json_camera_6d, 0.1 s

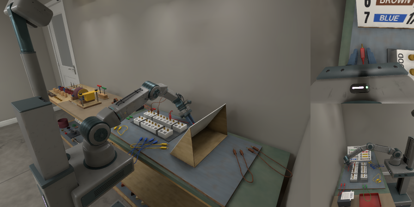R 281 147 1253, 54 83 -10, -60 30 -74, 27. Base. Camera 629, -4 -93 -36
{"arm": {"position": [0.281, 0.147, 1.253], "rotation": [0.586, -0.460, -0.667, -0.602, 0.304, -0.738], "gripper": 0.027}, "base": [0.000, 0.000, 0.000]}

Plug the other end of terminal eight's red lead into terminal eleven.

{"arm": {"position": [0.281, 0.149, 1.254], "rotation": [0.585, -0.466, -0.664, -0.602, 0.299, -0.740], "gripper": 0.000}, "base": [0.000, 0.000, 0.000]}
